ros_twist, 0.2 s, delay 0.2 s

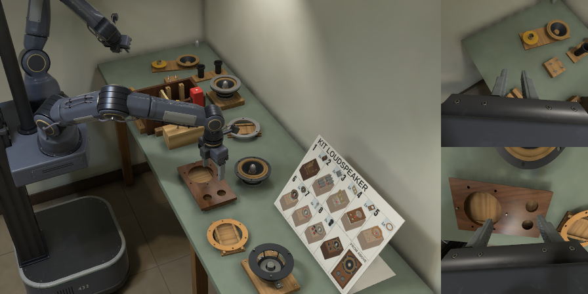R 509 -531 907, 0 0 -100, 20 -98 0, 79. L 437 232 1016, 41 52 -75, 79 -61 1, 24. Base. Camera -44 -1750 2109, 33 70 -63, 90 -43 0

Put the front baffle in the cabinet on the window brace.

right_twist: {linear: {x: 0.000, y: 0.000, z: 0.000}, angular: {x: 0.00, y: 0.00, z: 0.00}}
right_gripper: {position: 0.079}
left_twist: {linear: {x: 0.000, y: 0.000, z: 0.000}, angular: {x: 0.02, y: -0.01, z: -0.01}}
left_gripper: {position: 0.024}
cmd_vel: {linear: {x: 0.000, y: 0.000}, angular: {z: 0.00}}
